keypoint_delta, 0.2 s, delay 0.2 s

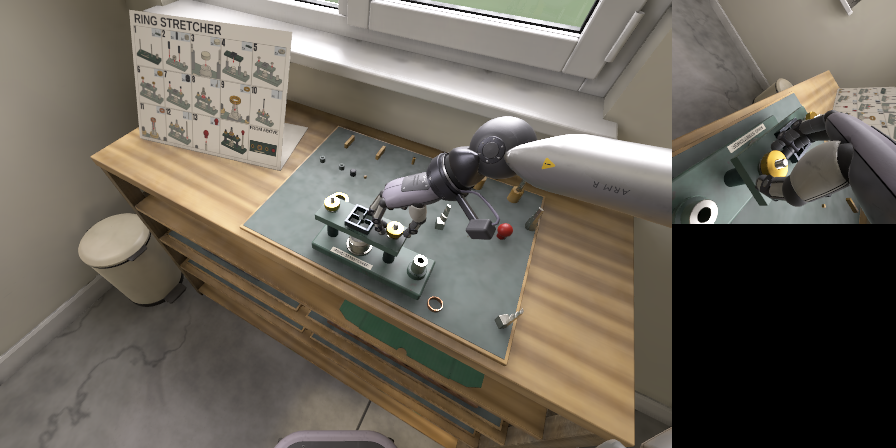R 96 406 310, 0 100 0, -95 0 30, 27, tips 13 19 105, 20 58 105, 6 59 105, -9 36 47. Base. Head 0 52. Camera 1333, 0 78 62, 100 0 0

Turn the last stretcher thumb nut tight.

R500500501499500542502500457t500499500i500502500m500503500r500499504 B500500500
